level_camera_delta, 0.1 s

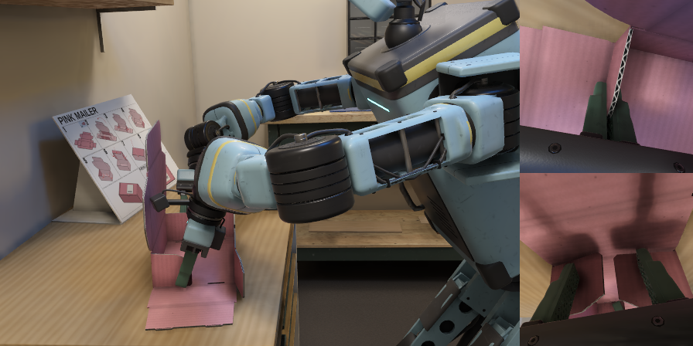R -152 427 1206, -5 83 -56, 100 9 5, 62. L -158 440 953, -37 93 -1, -4 0 100, 2. Base. Camera 457, -1 25 97, 100 4 0

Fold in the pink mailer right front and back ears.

R498502477503501501499 L500519501500501498498 B500500500
